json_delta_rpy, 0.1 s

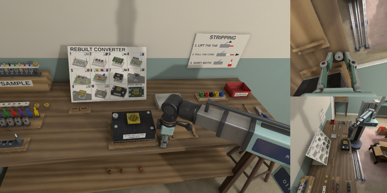R 503 -373 18, 0 0 -100, 26 97 0, 35. Base. Camera 742 155 753, -18 -74 -64, -98 15 9

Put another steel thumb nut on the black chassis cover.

{"arm": {"grip": 0.00}}
